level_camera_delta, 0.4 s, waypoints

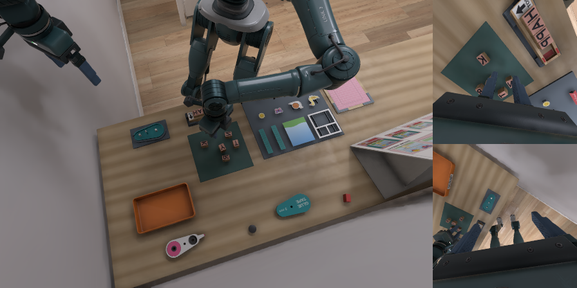R -365 428 369, 0 100 0, -87 0 50, 110. L -24 673 312, 1 100 0, 60 -1 80, 32. Base. Camera 1532, -4 93 36, 100 4 0

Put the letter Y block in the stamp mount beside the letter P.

R500500500 L510499467500412500500 B500500500
